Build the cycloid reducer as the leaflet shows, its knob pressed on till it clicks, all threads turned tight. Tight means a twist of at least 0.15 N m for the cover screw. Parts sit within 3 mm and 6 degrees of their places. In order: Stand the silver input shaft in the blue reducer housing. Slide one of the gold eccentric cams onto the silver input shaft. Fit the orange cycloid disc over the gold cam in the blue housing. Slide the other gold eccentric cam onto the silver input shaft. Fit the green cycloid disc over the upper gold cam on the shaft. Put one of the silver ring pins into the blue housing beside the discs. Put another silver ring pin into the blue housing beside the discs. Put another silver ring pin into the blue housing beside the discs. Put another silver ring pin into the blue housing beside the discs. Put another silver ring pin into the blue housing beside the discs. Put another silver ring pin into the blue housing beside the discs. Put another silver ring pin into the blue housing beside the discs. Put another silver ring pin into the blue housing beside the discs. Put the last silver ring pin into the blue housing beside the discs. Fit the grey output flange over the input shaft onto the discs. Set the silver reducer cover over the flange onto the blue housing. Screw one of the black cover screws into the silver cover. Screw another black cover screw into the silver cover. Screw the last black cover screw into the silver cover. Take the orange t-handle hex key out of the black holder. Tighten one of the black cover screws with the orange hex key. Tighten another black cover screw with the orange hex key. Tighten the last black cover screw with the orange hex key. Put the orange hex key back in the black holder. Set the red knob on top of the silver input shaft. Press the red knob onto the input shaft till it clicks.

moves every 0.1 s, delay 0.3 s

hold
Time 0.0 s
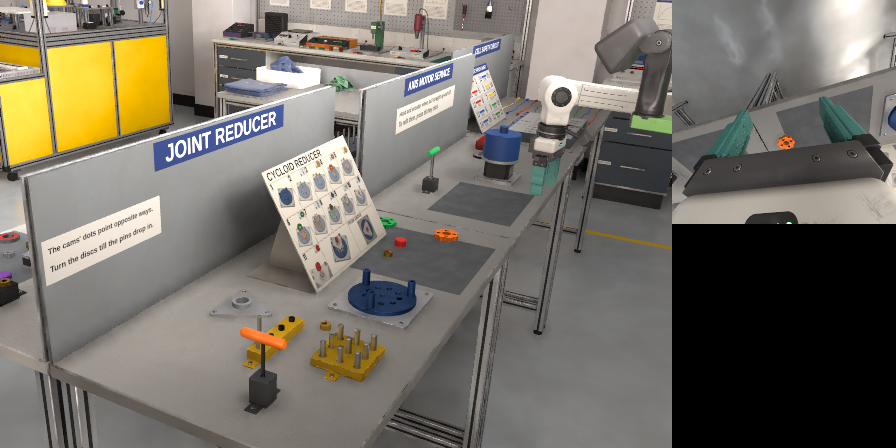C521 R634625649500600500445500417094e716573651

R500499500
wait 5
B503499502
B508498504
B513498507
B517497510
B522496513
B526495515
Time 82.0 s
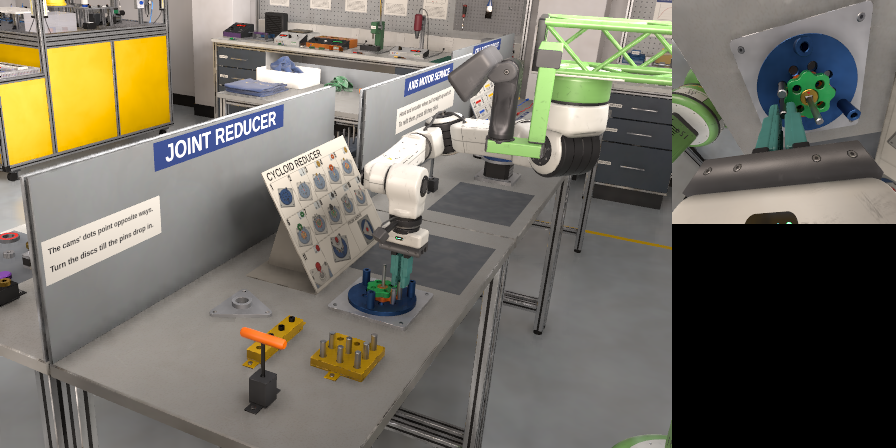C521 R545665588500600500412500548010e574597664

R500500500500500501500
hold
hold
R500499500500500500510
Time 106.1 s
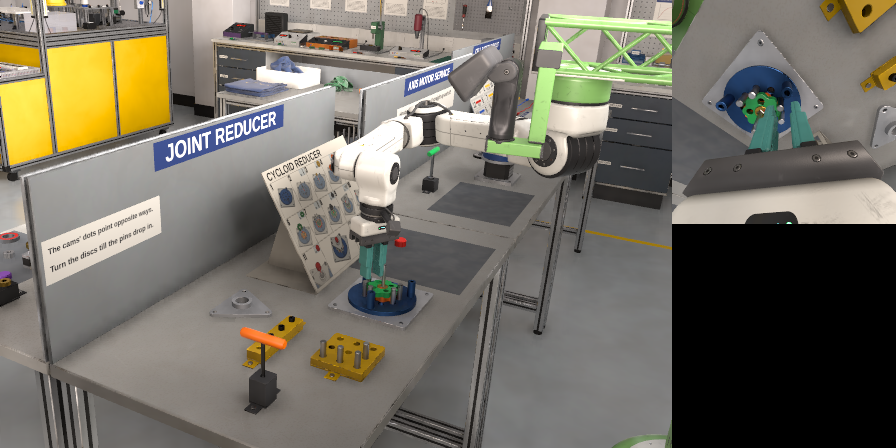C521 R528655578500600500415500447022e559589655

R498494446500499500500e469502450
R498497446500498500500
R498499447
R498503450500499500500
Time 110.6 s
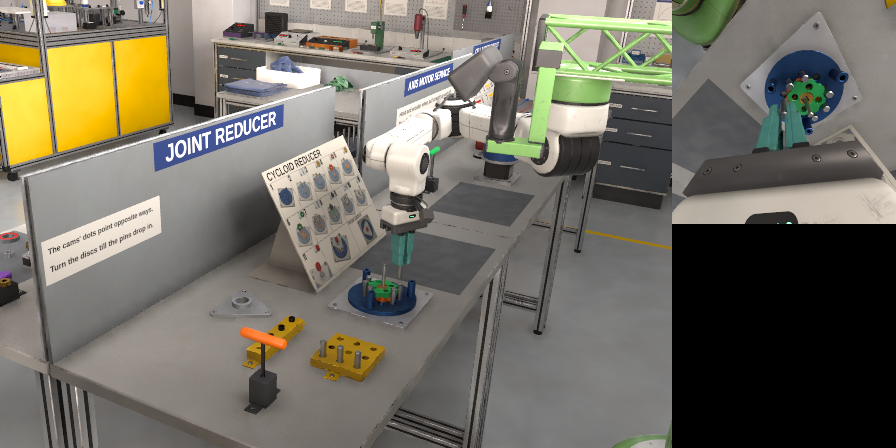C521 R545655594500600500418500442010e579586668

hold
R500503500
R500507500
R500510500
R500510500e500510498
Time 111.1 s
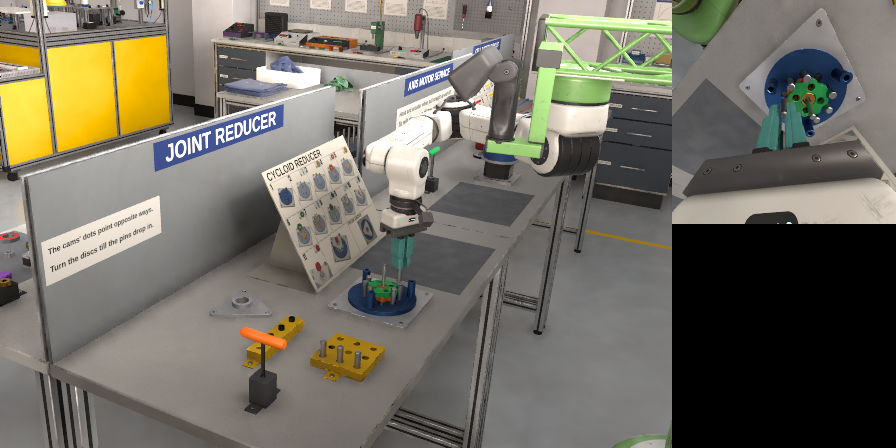C521 R545656594500600500418500442010e580588669

R500511500
R500511500
R501510500
R501509500
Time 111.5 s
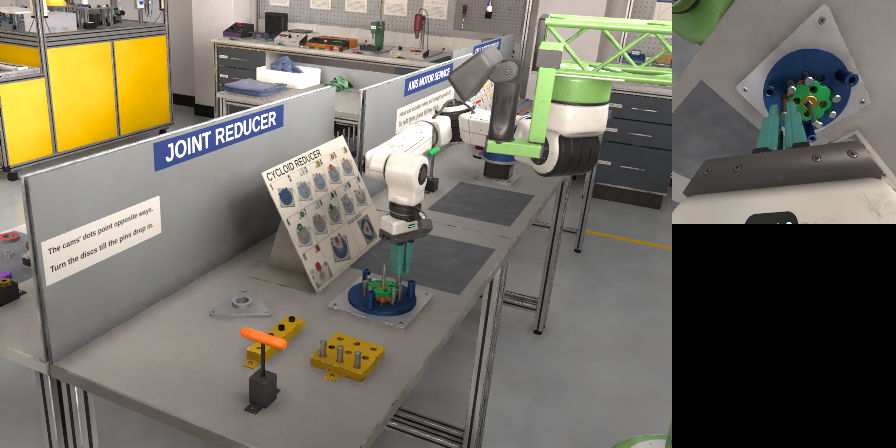C521 R545660594500600500418500442010e580590668

R500509500
R500508500
hold
R500501500
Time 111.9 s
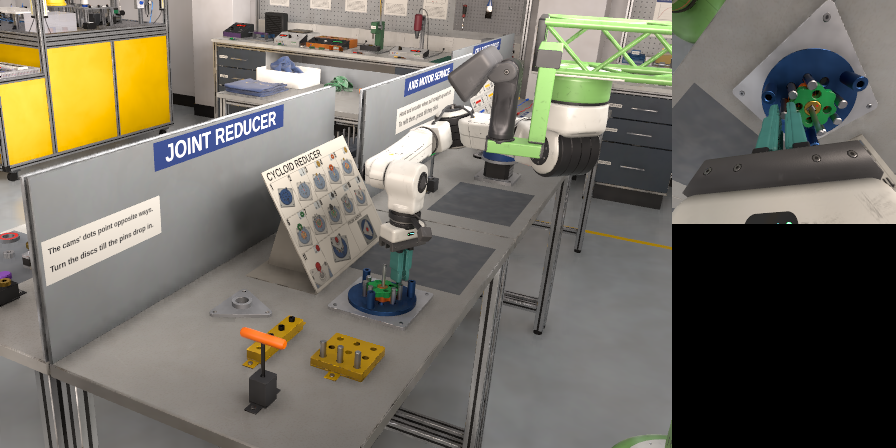C521 R545665595500600500418500442010e580593668

hold
hold
R500500500500500500510
R500500500500500500507
R500499500
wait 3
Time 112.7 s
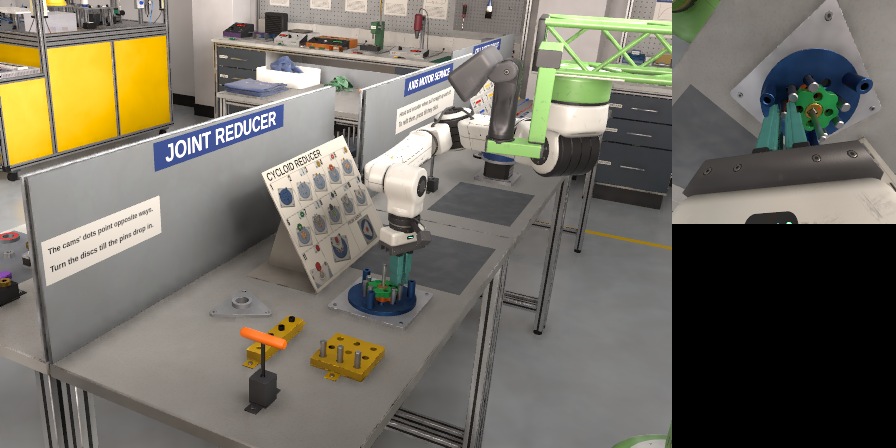C521 R545666595500600500418500442010e580594668

hold
hold
hold
R500491500
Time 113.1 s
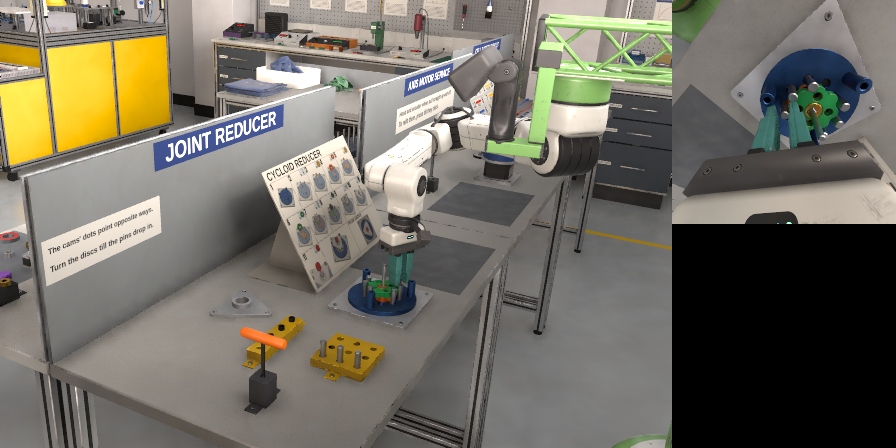C521 R545666595500600500418500442017e580594668

R500481500500499500505
R500466498500498500500
R498457495500497500500
R492456485500494500500
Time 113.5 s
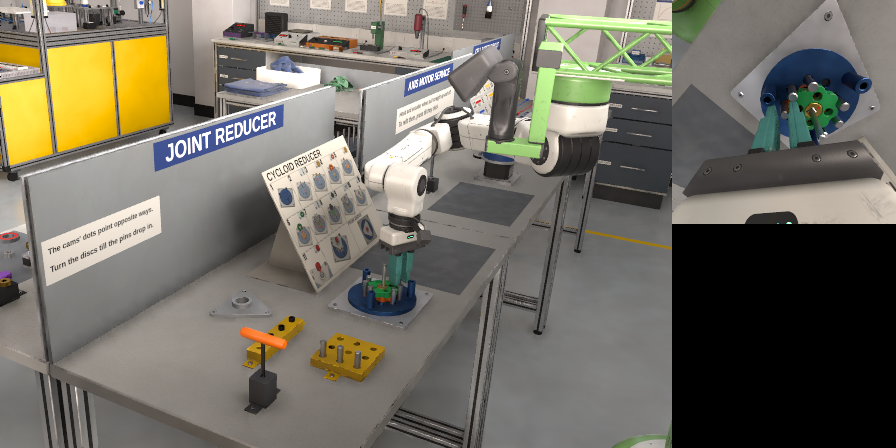C521 R545665595500600500418500442017e580594668

R486463474500492500500
R479473462500491500500e456488470
R476482456500491500500e452493463
R474490452500492500500e452497459
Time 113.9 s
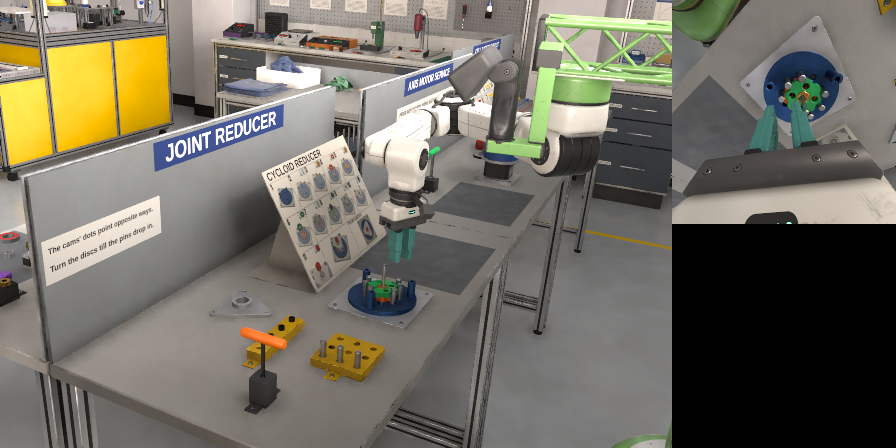C521 R543649592500600500421500438022e576584667

R474495451500493500500
R473500451500493501500
R473504451500493501500
R473505451500493501500
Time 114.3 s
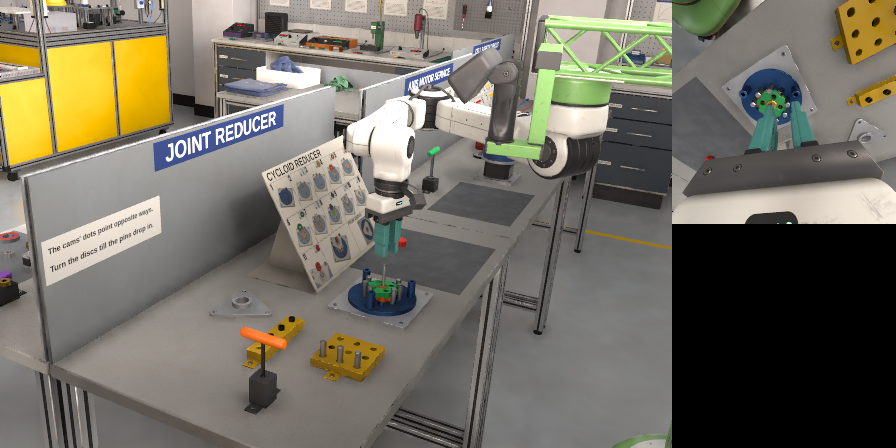C521 R533641575500600500430501429022e557580654

R474507452499493500500
R474510453499493500500
R474513453500493500500
R475517454500492501500
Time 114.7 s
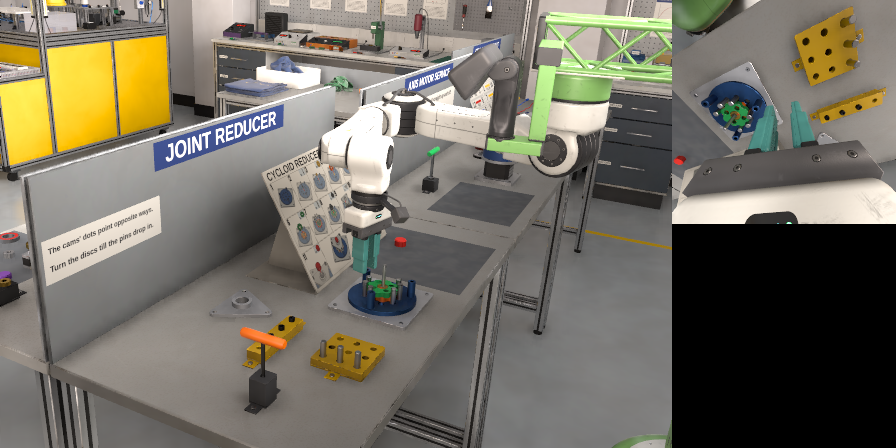C521 R522642555500600501437501422022e541580635

R476520457500491501500
R482524469499491501500
R489529481499492501500
R495533492500495501500e499521489
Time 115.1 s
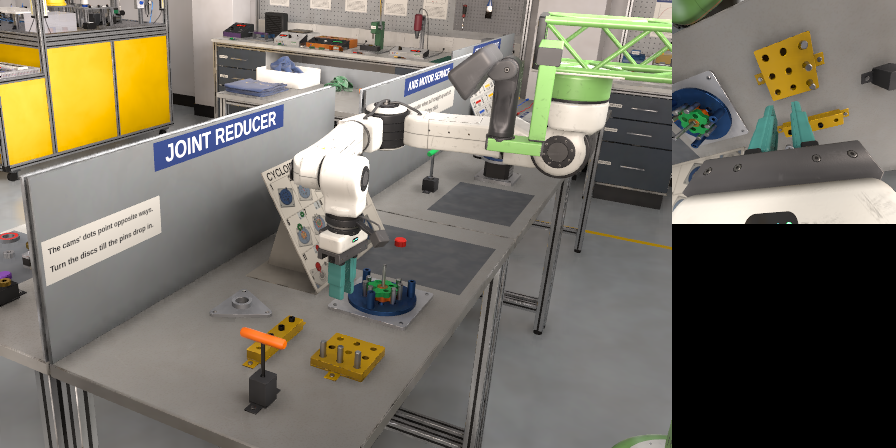C521 R511647535501600501446501416022e532583615

R498534497500498500500e501522496
R500527500e502519500
R500516501499500500478e501510499
R500508501500500501500
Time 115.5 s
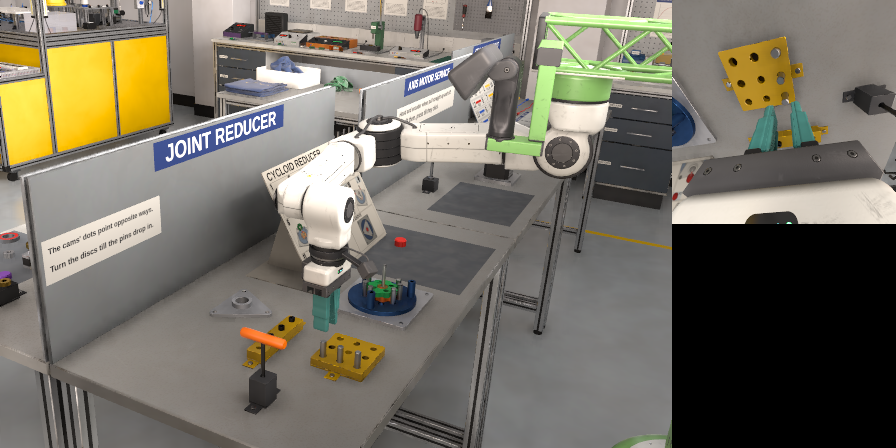C521 R505659526500600501455500411022e529590604

R500504500
hold
hold
hold
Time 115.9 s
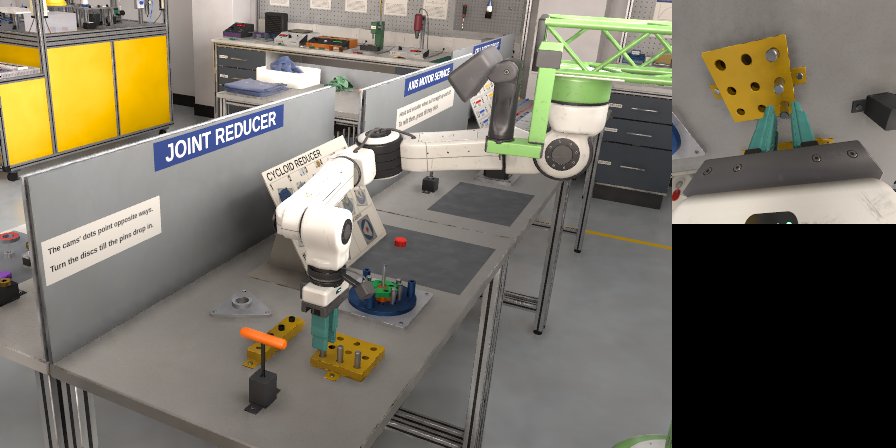C521 R505667526500600500455500411022e530595604

hold
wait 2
R500490500
R500479501
R502469506
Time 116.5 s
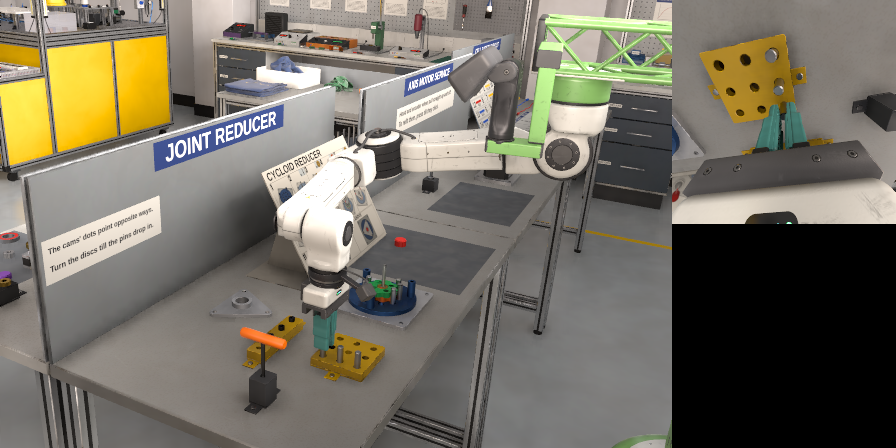C521 R505667526499600500455500411010e530595603

R506464512
R512464526
R518469538
R521474547
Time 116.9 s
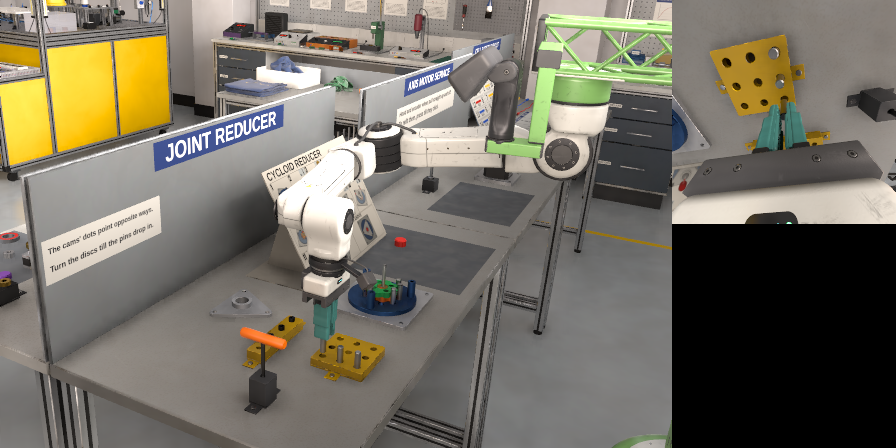C521 R505660527499600500455500411010e530591605

R523477549
R523480550e523490549
R523482551e527492549
R524485552e531492548
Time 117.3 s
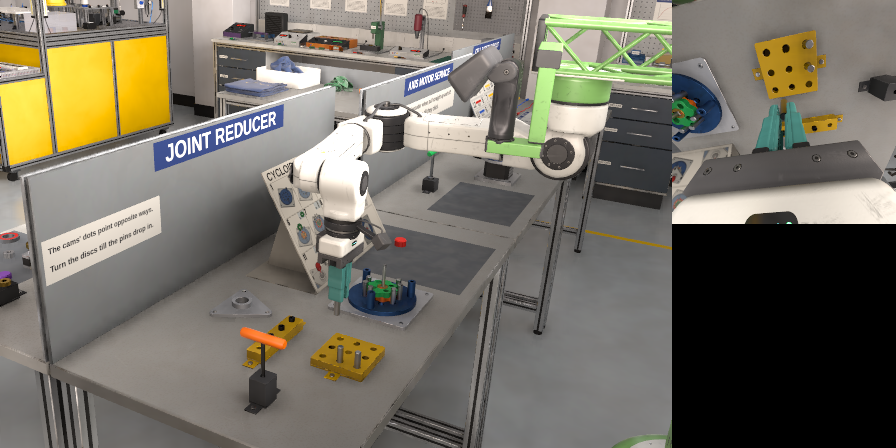C521 R512647541499600500455499411010e534583620

R524487552e535492548
R525491552e539496546
R525494553
R524499553
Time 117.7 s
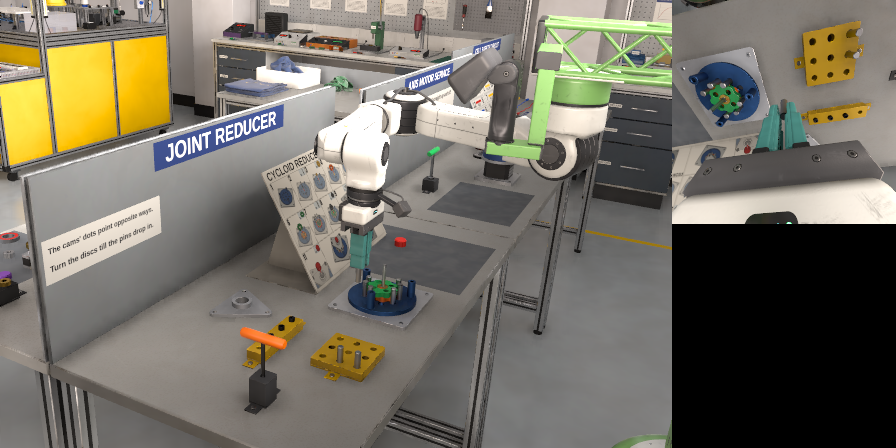C521 R522640561499600500455499411010e545579640

R523505552
R521516546
R518527538
R511535523
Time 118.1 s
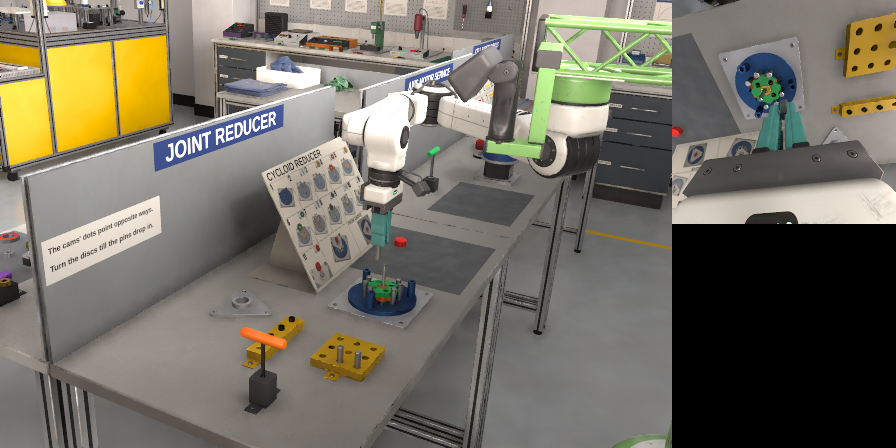C521 R532637583499600500455500411010e564578659

R505536511
R501529503
R501519501
R500509500
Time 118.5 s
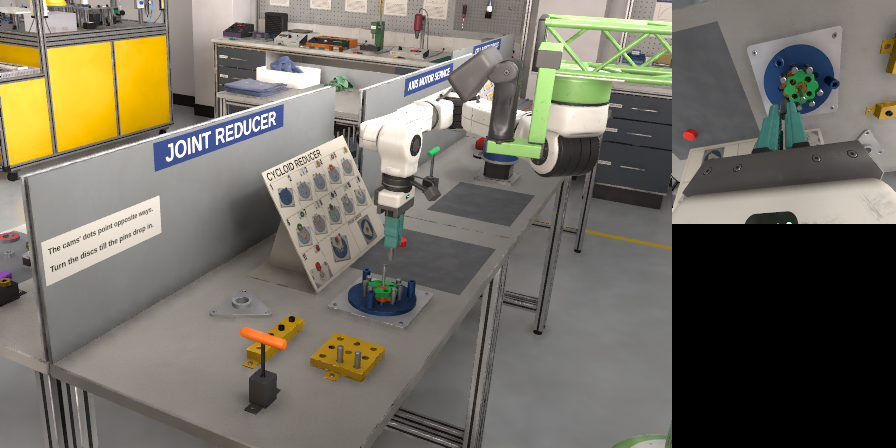C521 R540647598499600500455500411010e581583670

hold
hold
hold
R500503500
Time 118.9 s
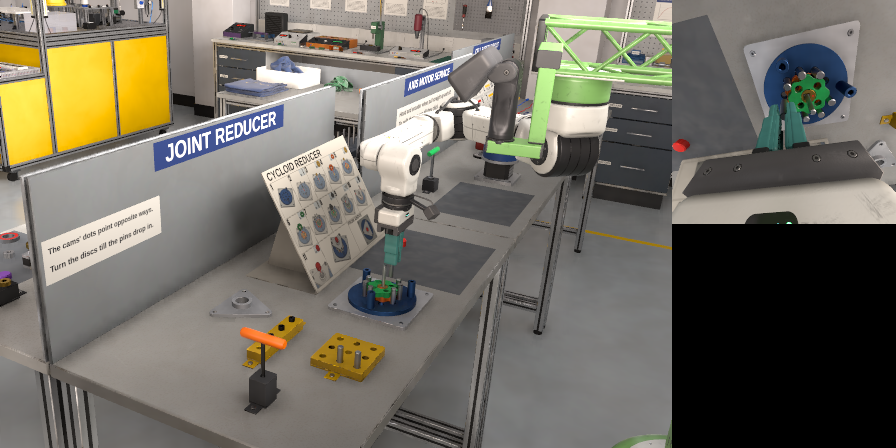C521 R540656599500600500455500411010e582588670

R500506499
R500509499
R500510500
R500511500
R500511500
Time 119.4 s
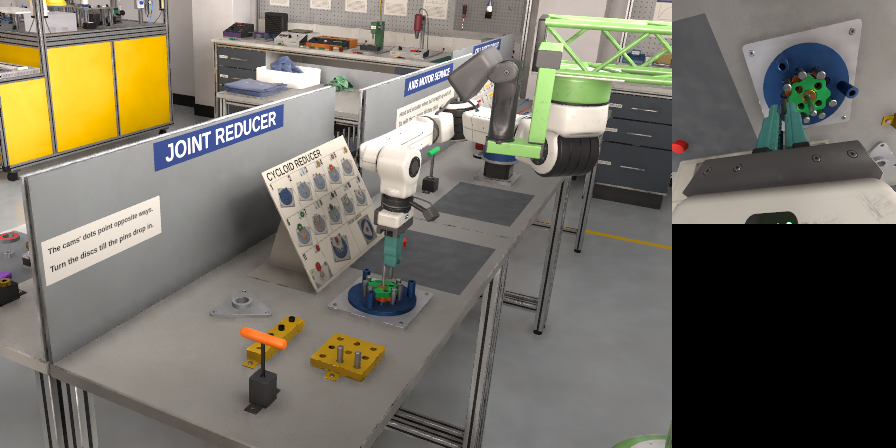C521 R540658599499600500455500411010e582589670

R500510500
R500509500e501509499
R500509500
R501508500
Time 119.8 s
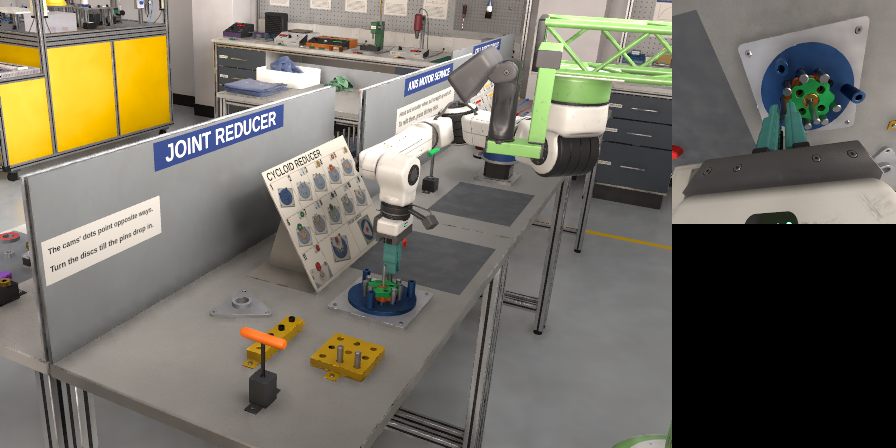C521 R540662599500600500455500411010e582592669

R501505500
hold
hold
R500500500500500499510
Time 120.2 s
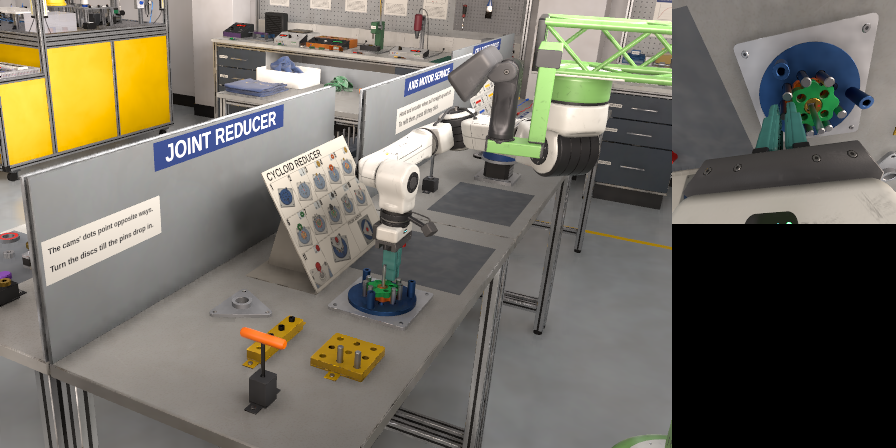C521 R540666599500600500455500411010e582595669

R500500500500500499507
hold
hold
R500499500
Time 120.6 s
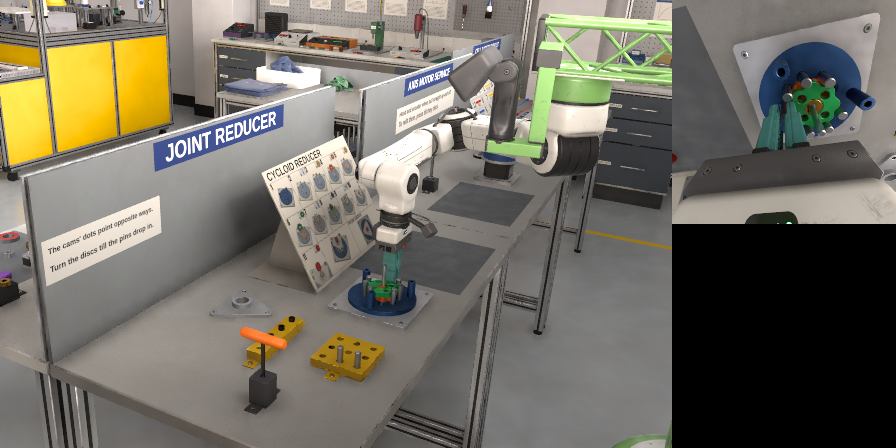C521 R540666599500600500455500411010e582595669

hold
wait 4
R500491500
R500480500500500500505
R500465498500498500500
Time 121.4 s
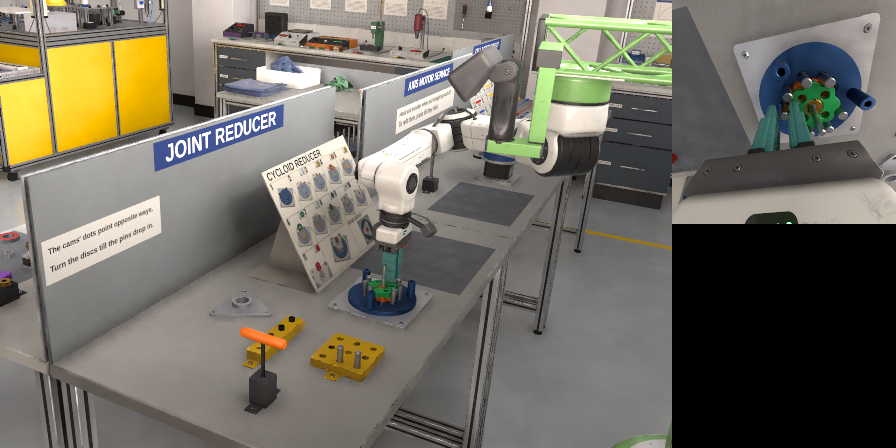C521 R540666599500600500455500411017e582595669

R498455494500496500500
R495454483500494500500
R491460470500492500500
R487471458500491500500
